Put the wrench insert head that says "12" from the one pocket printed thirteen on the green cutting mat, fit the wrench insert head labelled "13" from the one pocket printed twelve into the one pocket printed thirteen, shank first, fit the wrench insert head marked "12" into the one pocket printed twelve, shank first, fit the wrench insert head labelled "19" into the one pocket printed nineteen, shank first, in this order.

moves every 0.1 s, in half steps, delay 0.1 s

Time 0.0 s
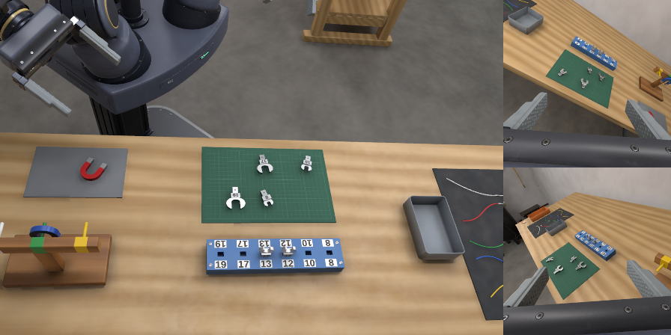C557 R454631367582542461449520416110e412570460 L540636441504556417411464471110e499571549

hold
Re484506504
Re460516510
Re443524512
Re439526512
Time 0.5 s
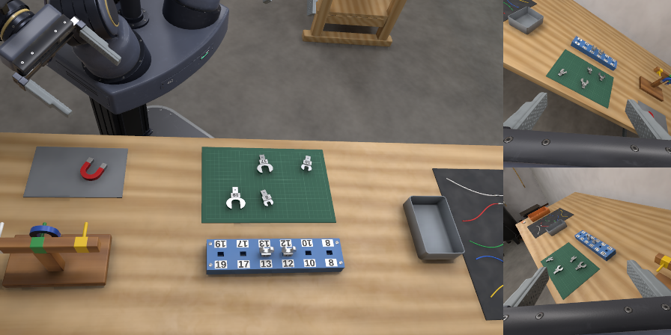C557 R455631367582542461450520416110e405573461 L540636441504556417411464471110e499571549

Re438530511
Re440532507
Re441534504
Re442536501
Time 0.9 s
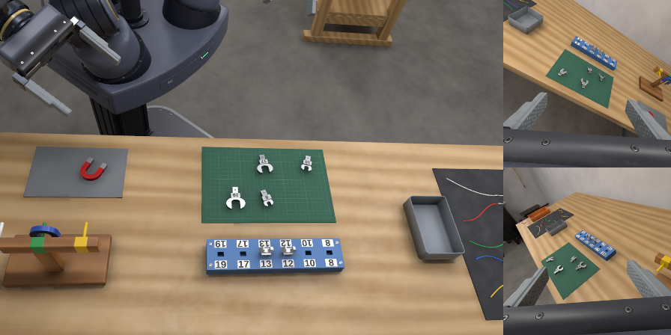C557 R454631367582542461450520416110e393580462 L540636441504556417411464471110e499571549

Re444536501
Re446536497
Re450538495
Re451540492
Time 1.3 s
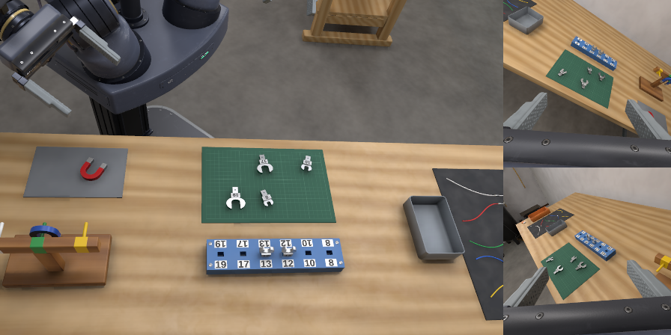C557 R454631367582542461450520416110e381587462 L540636441504556417411464471110e499571549

Re452540491
Re456538490
R500500500500500500460e457540487
R506504499500502500460e473524487
